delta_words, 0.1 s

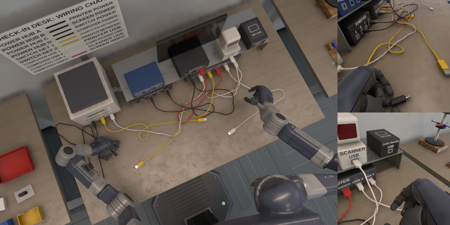R 355 1106 295, -40 88 25, 53 0 85, 13, tips 15 27 124, 15 67 125, 7 43 74, -10 40 66, -21 39 59. L -251 1237 48, 36 88 -30, -64 0 -77, 11, tips 17 -28 107, 18 -65 108, 6 -44 74, -10 -40 66, -22 -40 59. Base. Camera 1996, 0 98 19, 100 0 0

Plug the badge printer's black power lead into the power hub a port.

R right 0 close 1t500500500i499500500m500500500l500500501 L right 0 tipaway 0 close 1t501498500i500502500m500500500r500500500l500500499 B500500500
